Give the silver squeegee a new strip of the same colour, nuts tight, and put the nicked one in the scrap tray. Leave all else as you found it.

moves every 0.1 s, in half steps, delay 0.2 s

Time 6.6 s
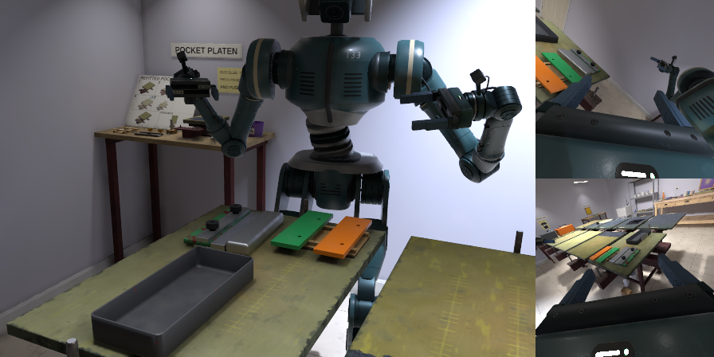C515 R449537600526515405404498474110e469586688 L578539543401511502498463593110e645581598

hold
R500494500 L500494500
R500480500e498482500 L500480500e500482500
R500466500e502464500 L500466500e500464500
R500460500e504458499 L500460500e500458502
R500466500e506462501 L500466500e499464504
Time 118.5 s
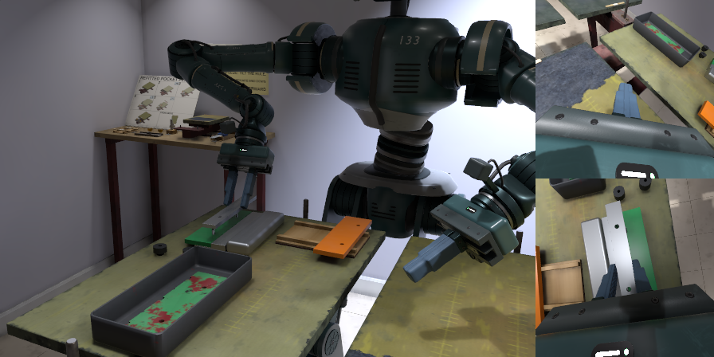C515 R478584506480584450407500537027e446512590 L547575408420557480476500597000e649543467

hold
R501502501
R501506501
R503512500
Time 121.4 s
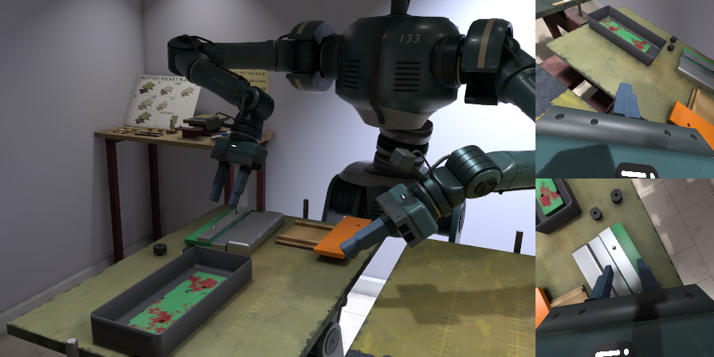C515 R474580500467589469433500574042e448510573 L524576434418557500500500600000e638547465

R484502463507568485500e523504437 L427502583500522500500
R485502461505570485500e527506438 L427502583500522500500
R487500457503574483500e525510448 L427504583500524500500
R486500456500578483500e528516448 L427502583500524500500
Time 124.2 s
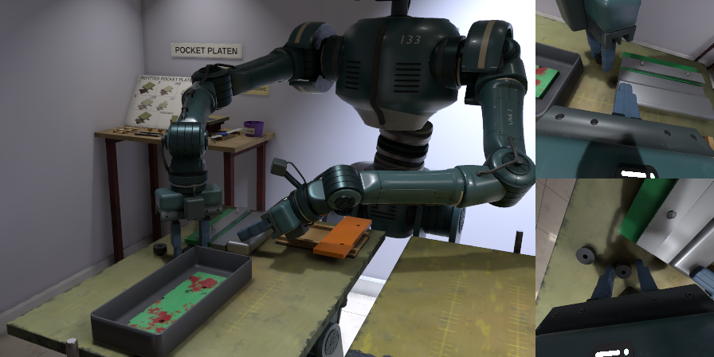C515 R462596469500600500592500539029e467526542 L487589476421553529535502594000e604558472

hold
hold
R497490497 L507544499
R496458498 L507550499
R497434503500486500500 L508552500
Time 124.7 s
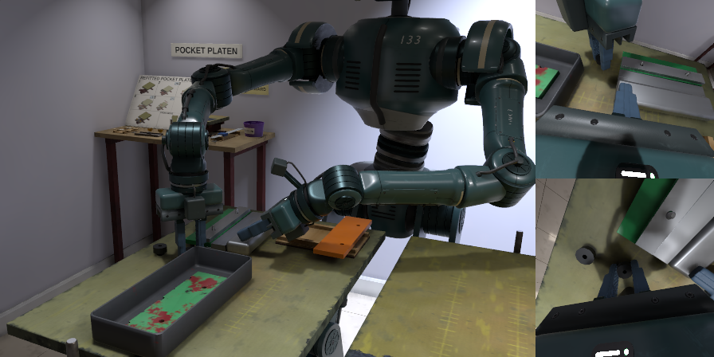C515 R463596470500600500592500539023e466526542 L487589476421553529535502594000e604558472

R504434510501458499500e480460519
R505452517501430499500e478466521
R506480524501410499500e478484526
R508498528501400499500e479498528
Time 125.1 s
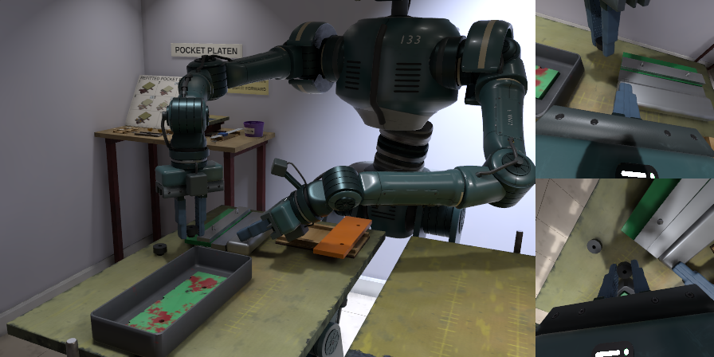C515 R463582471500600499581501558023e462519546 L487589475420553529535502594000e604558472

R509504530500396500500e479496528
R511504529500396500500
R511502529501396499500
R511504529501396499500
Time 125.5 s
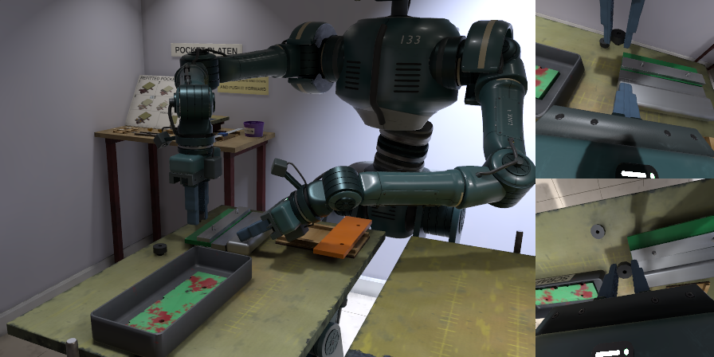C515 R466581478500600499518501598023e457518553 L487589475420552529535502594000e604558472

R508504528501396499500e485494528
R508504528501398499500e487492524
R511502529501396499500e487492527
R511504529501396499500
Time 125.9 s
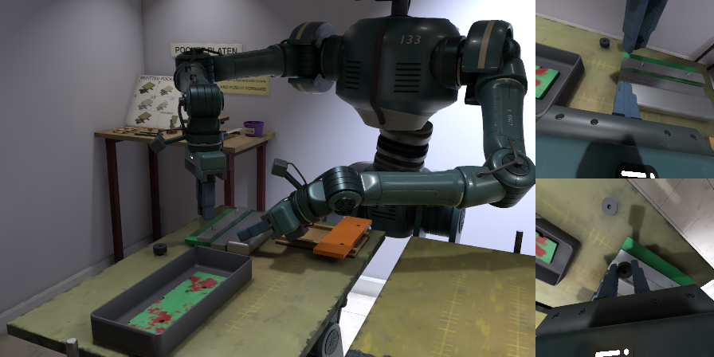C515 R469581485500600500442500582023e454517558 L487589475420553529535502594000e604558472

R508504528500396500500
R508512526500408500500
R507528519501428499500
R503530511501454499500
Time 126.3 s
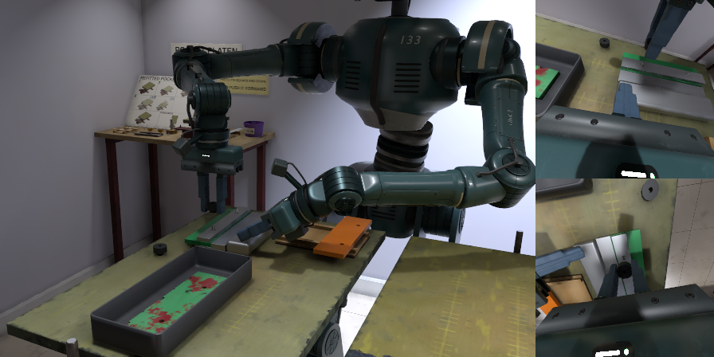C515 R472581492499600499401500517023e452517564 L487589475420552529535502594000e604558472

R500516503501480499500
hold
hold
hold
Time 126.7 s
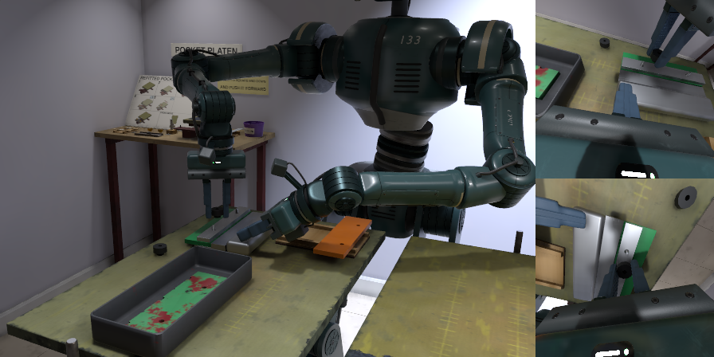C515 R473585495500600500401500488023e451519565 L487589475420553529535502594000e604558472

hold
R496504496
R496506493
hold
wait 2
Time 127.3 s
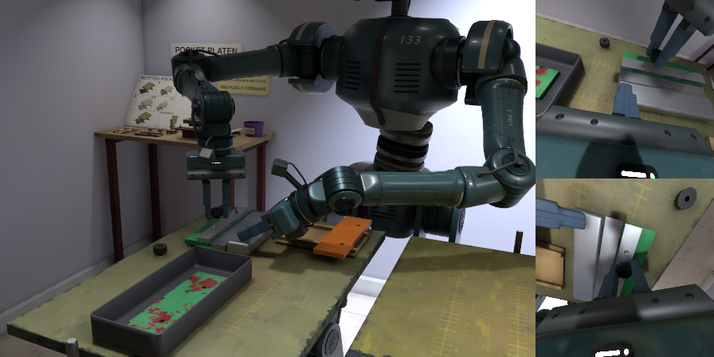C515 R472586494500600500401500488023e452519564 L487589475420553529535502594000e604558472

R491508481
R485514467499500499500
R489518474
R495520489e503500494
